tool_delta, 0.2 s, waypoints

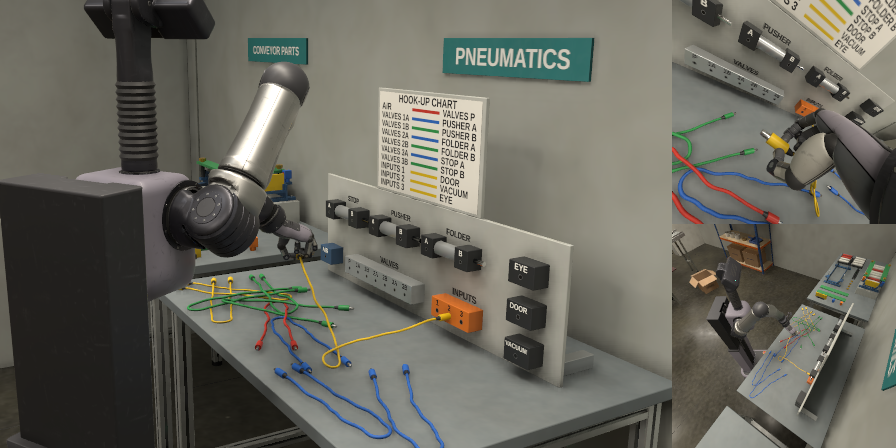R -76 469 1653, 5 95 29, 99 -8 11, 3, tips 15 28 89, 16 48 91, 6 38 53, -8 36 47. Base. Camera 1488, 0 23 97, 100 -1 0

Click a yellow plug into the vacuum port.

R457535481495496521497t503520488i504481487m500500501r500499501 B500500500
